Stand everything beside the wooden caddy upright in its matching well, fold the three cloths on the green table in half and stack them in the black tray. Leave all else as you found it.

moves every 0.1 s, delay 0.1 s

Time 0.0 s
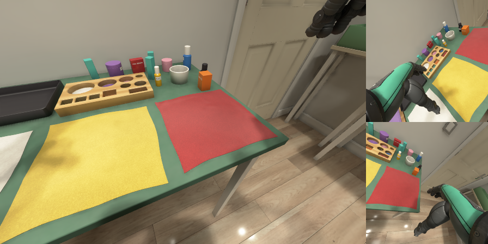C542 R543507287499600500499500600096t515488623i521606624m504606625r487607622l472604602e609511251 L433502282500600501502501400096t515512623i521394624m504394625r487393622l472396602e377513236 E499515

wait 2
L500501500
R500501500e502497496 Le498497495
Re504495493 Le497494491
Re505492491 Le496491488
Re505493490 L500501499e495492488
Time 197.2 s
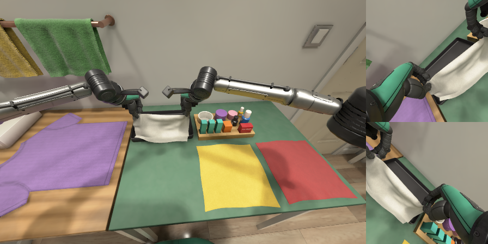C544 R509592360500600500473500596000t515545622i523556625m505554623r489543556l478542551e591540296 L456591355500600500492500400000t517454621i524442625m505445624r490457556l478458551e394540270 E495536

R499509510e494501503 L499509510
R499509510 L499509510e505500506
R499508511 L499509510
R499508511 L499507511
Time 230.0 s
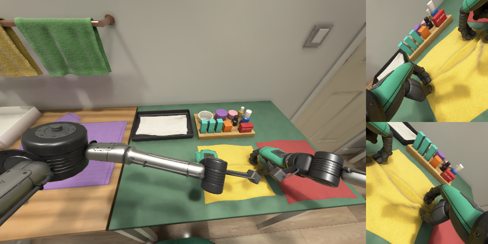C544 R579621313500600502478498597028t516529623i524574625m506571625r490541565l479539558e632534231 L529621310501600501488501401008t516462622i523438624m506439624r490457556l478458551e441559290 E495536

Lt500504501i501499501r500501503l501501502
Lt500504501m500499501r500501504l501501503
Lt500504502r500501504l501501503
Li500498501r500501503l500501503
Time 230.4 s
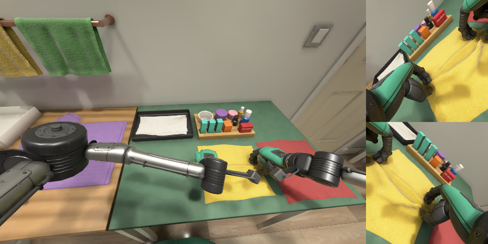C544 R580621313500600502478498597028t516529623i524574625m506571625r490541565l479539558e632534231 L528621310501600501488501401011t516464623i523439624m506439624r490458560l479459554e441559290 E495536

Ri500498500 Lt499504501m500498501r500501503l500501503
R500504500t499495501m500501501r500499501l500500501 L500504500m500499501
R500504501t499494501i500497500m500500501 L500504501i501499501r500500502
R500504502i500496500 L500503502t500505501i501498501m500498501l501500501
R500503503t500498501m500498500 L501503503i501498501m500498501r500500502l500500502
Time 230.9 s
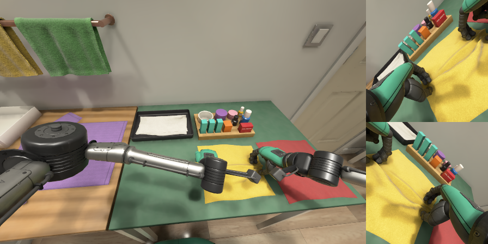C544 R579621314500600502478498597028t515528623i524573625m506570625r491540565l479539559e632534231 L528621311501600501488501401011t515465623i523439624m506439624r490460563l478461557e441558290 E495536

R500503504t500497501i500499500m500501500 L501503503r500500502l500500502
R500503504t501509499i500495499m500495499r500500499l500500499 L501503503t500501501i501499501m500500501
R500504505t502521494i499490498m500490497r500500497l500500497 L500503503t501495499i500501500m500502499
R500503505t503530489i498486496m499486495 L500503504t502485495i499505498m500506497r500500497l501500498
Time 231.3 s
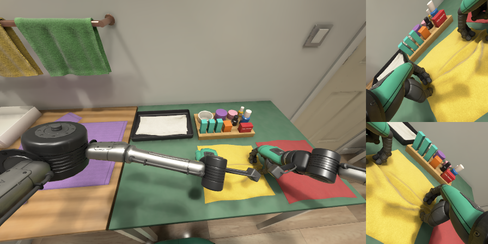C544 R579621315500600500478500597027t515525624i524568625m506567624r491540565l479539559e632535233 L529620312500600501488501401013t515468624i524440625m506440625r490459565l478461559e441558290 E495536

R499503506t503529490i499488497m499489496r500500497 Lt503475490i498511496m499511495
Rt501514495i499491498m500493498r500500497l501501498 Lt503476490i498511496m499511496r500500497l501500497
R500501502m500493498l501501498 Lt502484493r500500497l501500498
R500502501t501514495i499492498m500491497r500500497l501501498 L499503500t502483493i499509497l501500498
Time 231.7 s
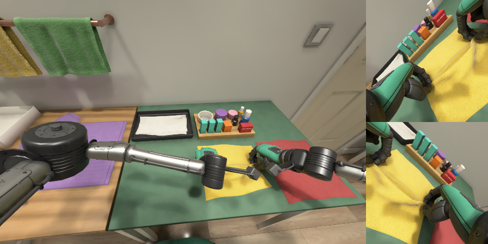C544 R579621316500600501478499597000t517544620i523559624m506559623r491540561l479540555e632535234 L529621312500600501487501401000t516456621i523444623m505447622r490459562l479461556e441558290 E495536

Rt501515494i499490497m499490496r500500497l500500498 Lt502483492i499511496m500507497r500500497l500500498
Rt501516493m499489496l500500498 Lt502482492l500500498
Ri499489496r499501498l500500498 Li498512496m500507497r500499497l500500498
Rt501517492m500489495l500501498 Lt501481491m500507497l500499498
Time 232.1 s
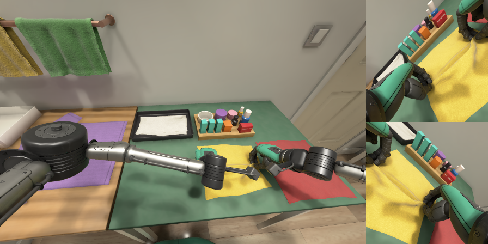C544 R579621317500600501478499597000t517544620i523559624m505558624r491540558l479540553e632535235 L529621312500600501488501401000t517456621i524444624m505449622r490460559l479461554e441558290 E495536

Lr500499498l500499498
Ri498489496m500489495r500501499 L500503500t501480490i497513495r499499498
Rt501518492l500501499 Lm499506497l500499499
Rr500502499 Lr499499499
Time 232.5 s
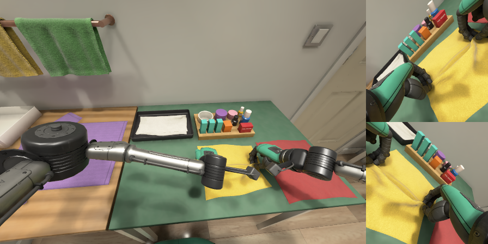C544 R579621317500600501478499597000t517544621i523558624m506557624r490541557l479541551e632535234 L529621312500600501488501401000t517456621i524444624m506450622r490458557l479460552e441558290 E495536

Lm500506497r500499499l500499499
Ri499488496m499489495
hold
Rt501519492 Lt501479490r500499500
